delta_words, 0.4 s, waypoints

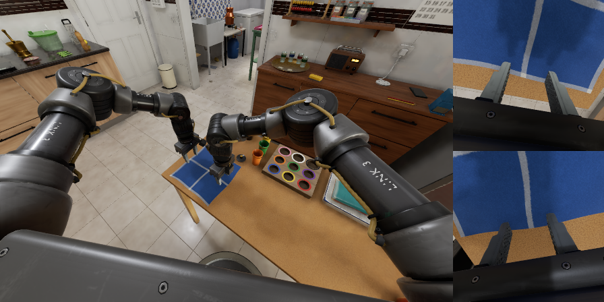R -15 590 351, 1 100 0, 58 0 81, 50. L -175 591 471, 0 100 0, -58 0 -81, 50. Base. Camera 634, 0 76 65, 100 0 0

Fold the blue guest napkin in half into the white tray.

R down 32 tipaway 0 L down 31 tipaway 0 B500500500
